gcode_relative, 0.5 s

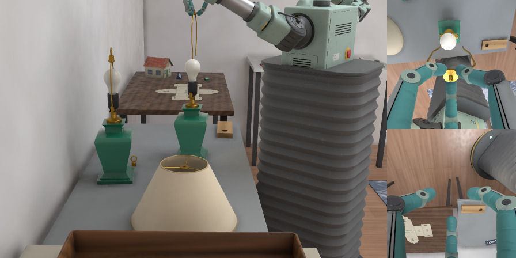R 290 -428 1172, 0 0 -100, -9 100 0, 56, tips 0 -36 146, 31 18 146, -31 18 146. L 402 270 1291, 0 -1 -100, 87 -49 0, 17, tips 0 15 145, 16 -8 146, -14 -9 145. Base. Camera -739 1732 1421, 59 -75 -30, -79 -62 1

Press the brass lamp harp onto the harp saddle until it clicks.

T1 G91 G1 X0.1 Y-0.2 Z-0.1
T2 G91 G1 X-1.3 Y4.6 Z-4.9 A0.0 B0.0 C0.0 S21.9
